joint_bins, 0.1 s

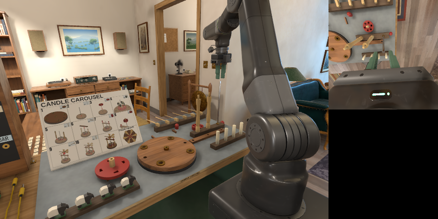R joints 28 37 56 0 86 -29, 541 -329 1186, 0 0 -100, 1 -100 0, 30. Torso joints 531. Base. Camera -129 443 1319, 82 -49 -31, -53 -85 -4

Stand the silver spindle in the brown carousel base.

128 129 132 128 123 128 70 128 128 128 128
